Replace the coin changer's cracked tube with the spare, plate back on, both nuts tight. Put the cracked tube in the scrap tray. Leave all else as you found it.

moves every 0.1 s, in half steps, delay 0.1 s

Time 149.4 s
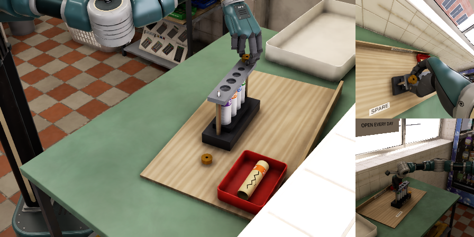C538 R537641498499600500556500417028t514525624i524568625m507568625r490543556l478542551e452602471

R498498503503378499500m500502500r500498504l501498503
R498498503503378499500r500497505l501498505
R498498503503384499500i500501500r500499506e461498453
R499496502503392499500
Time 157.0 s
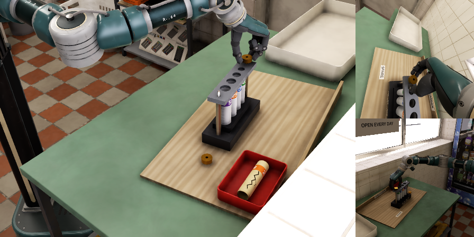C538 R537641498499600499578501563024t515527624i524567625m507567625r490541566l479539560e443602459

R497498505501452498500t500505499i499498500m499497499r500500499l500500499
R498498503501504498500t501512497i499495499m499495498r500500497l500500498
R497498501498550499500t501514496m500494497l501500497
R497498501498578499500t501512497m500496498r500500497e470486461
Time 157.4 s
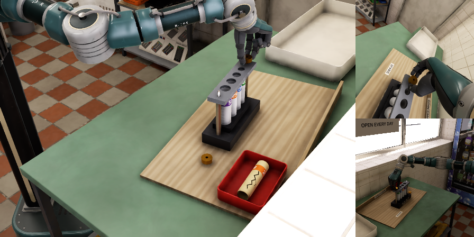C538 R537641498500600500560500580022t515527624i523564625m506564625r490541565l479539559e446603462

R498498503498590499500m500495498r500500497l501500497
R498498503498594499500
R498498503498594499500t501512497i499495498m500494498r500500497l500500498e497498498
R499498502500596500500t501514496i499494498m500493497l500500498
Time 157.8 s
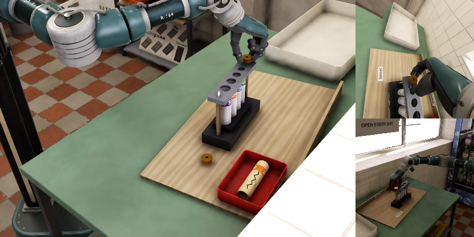C538 R537641498500600500596500527021t515529624i524565625m506565625r491540561l480539555e440600455

R499498502500604500500r499500497l500501498
R499496502498612499500t502515496i499493498m499491497l500501498
R499496502497618498500r500501498e552488563
R499496502498622499500
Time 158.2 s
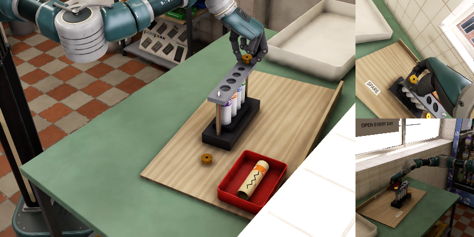C538 R537641498499600501594501466020t515529624i524564625m506565624r490540558l479540553e445600460

R497496501498622499500r500501499l500501499
R496496502497618501500t501511497i499495499m500495498
R496496502497598501500t500503499i500499499m500498499l500500501
R496496502499568502500t500499500i500501500m500501500r500499501l500499501
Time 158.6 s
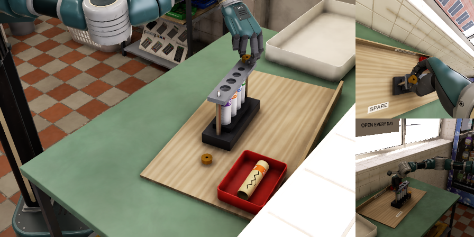C538 R538641498500600500539500408020t515529624i524564625m506564625r490541557l478541551e456599478

R494496501500512500500i500501500m500501500
R494498501500460500500t500498500i500502500m500501500e485496461
R496500499500416500500t500498500i500502500m500502500
R497500501502392501500t500497500i500503500m500503500
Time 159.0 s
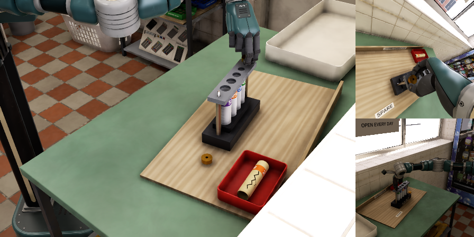C538 R537641498500600500523500403024t515527624i524566625m506566625r490540558l478540552e458599482

R499500502502380501500i500501500e443506405
R498500503502378501500t500498500i500501500m500502500r500500502l501500502
R498500503502380501500i500501500
R498502503503384499500r500501504l500500504e454502443
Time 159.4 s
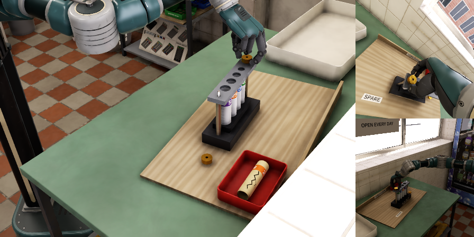C538 R537641498499600500590501456030t515524624i524569625m506570625r490540559l479540553e445600461

R499498502503392499500t500499500i500501500m501501500r500500504
R499496502503400499500r500500504l500500503e480502480
R498496503503404499500t500504500i500497500m500495500r500500504l501499503
R498498503503406499500m500495500
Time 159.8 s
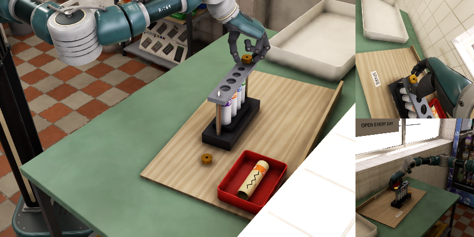C538 R537640498499600499596501527032t515523624i524570625m507570625r490540564l478540557e440600456

R498500503503408499500t500504500i500497500m500495500
R499498502503416499500t500503500i500497500m500501500
R498498503503426499500t500503501i500497501m500501500
R497498505501450498500t500503499i499500500m500497499
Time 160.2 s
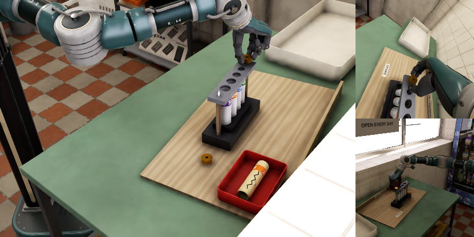C538 R537641498499600500569500572024t515527624i524566625m506566625r490541566l479539559e444602460

Rt501509497i499498499m500493498r500500497l500501498
Rt501516495i499495498m500491497l500500497
Rt501516495r500500497l501500497
Rt500514496r500500497l501501498
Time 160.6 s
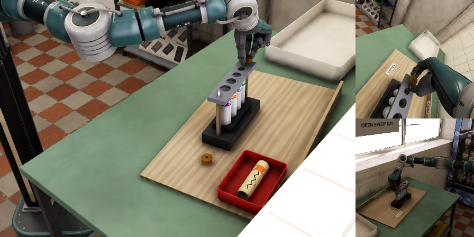C538 R537641498500600501552499586021t516528624i523564625m507565625r491541563l479539557e447602464

R499498502500510500500l501501498
R499498502498532499500t500516496i499495499m499491497r499500497l500500498e482498476
R499498502497558501500l500500498
R497498501497578501500m499492497r500500497l500500498
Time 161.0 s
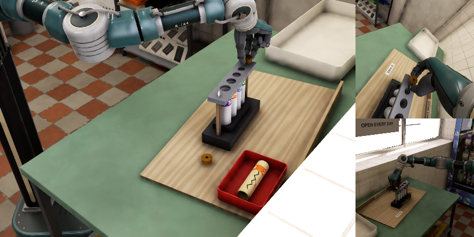C538 R537641498500600500559500581021t516528624i523564625m507564625r490541561l479540555e446602462

R499498502498590499500l500501498
R499500502499594497500
R499498502499594497500r500501498l500501499
R500498500500596500500
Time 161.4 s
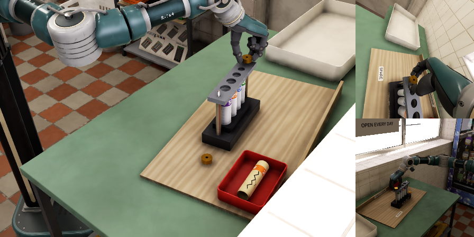C538 R537641498500600500593500536020t516529624i523564625m506565625r490540558l479541552e440600455

R500498500500604500500
R497498501498612499500t499515495r499501499l500501499
R497498501498618499500e550492562
R497498501497620501500
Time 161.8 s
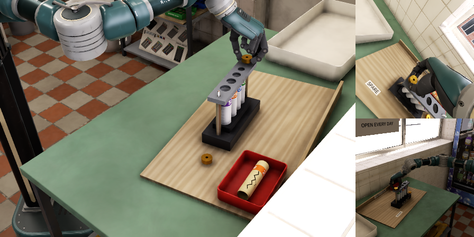C538 R537641498500600500591500458020t516529624i523564625m506565625r490542556l478542551e447598463

R497498501497622501500
R496498499497618501500t500511497i500496499m500493498r500501500
R494496501498600499500t500504499i500499499m500498499e550496599
R494496501497572501500t500499500i500501500m500501500r500499500
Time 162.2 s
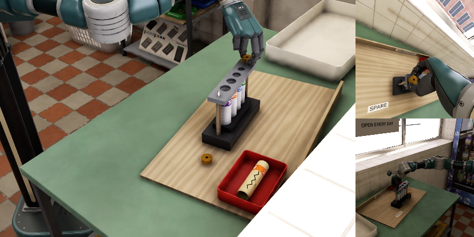C538 R538641498500600501540501408021t516529624i523564625m506565625r490542556l478542551e456598477

R494496501498518499500t500499500i500501500m500501500r500499500
R493498503500464500500t500499500i500502500m500502500
R494500501502418501500t500498500i500502500m500502500
R497500501502394501500t500496500i499504500m500503500e453502407
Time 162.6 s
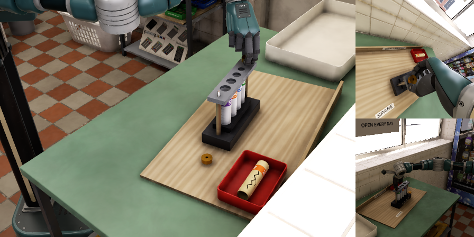C538 R537641498500600500528500404025t516526624i523567625m506567625r490542556l478542551e456598478

R499500502502382501500t500497500
R498500503502378501500i500502500m500502500r500499502l500498503e439498410
R497500505503378499500r500499506
R498498503503382499500t499499500r500500505l501498506
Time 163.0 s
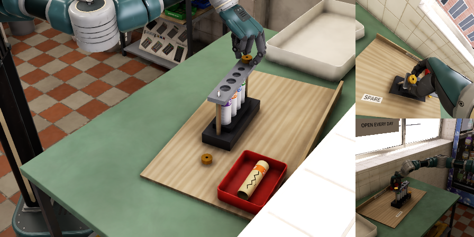C538 R537641498499600500583501445031t516523624i523570625m506570625r490541557l478541551e448598464

R501496503503392499500r500500503l501500504e461502460
R501496503503400499500r500500502l500500503
R499496504504404498500t500504500i501497500m500495500r500499505l500499503
R498500503503406499500t500505500
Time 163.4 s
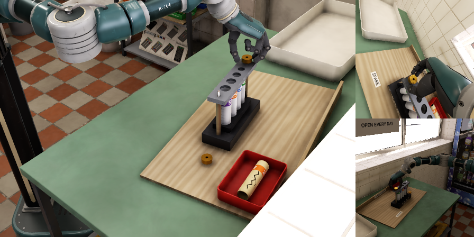C538 R537641498499600499597501525032t515523624i523570625m506570625r490541563l478540557e440599455

R499498502503406499500i500496500m500495500l501500502
R498498503503414499500t500504500i500496500m500497499
R497498505501424498500t500501500i500499500m500499499
R497498505501466498500t500506499i500499500m500497499r500500499l500500499e521496523
